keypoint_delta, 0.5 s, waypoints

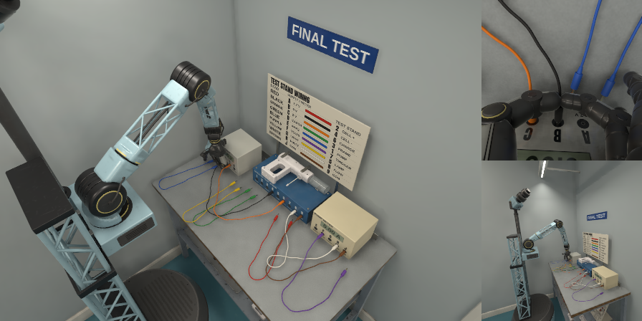R -173 1290 1313, 2 100 2, -63 0 77, 0, tips 0 -13 158, 30 95 176, 0 7 160, -30 95 176. Camera 1326, -3 69 72, 100 4 0

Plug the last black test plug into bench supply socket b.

R506499503509499510507499508t500506497i500500500m500491495r500500500
